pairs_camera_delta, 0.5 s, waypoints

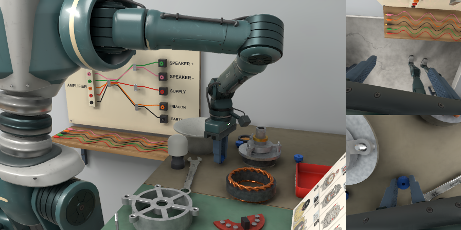R 141 123 1078, 2 95 31, -58 27 -77, 24. L -445 -214 1418, 2 95 31, 86 15 -49, 110. Base. Camera 481, -2 -95 -31

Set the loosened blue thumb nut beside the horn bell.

R: position x=+0 y=+9 z=+3 rotation rx=+0.3 ry=+9.8 rz=+3.2 grip=-6 | L: position x=+0 y=+0 z=+0 | base forward=+0 left=+0 turn_left=+0.0
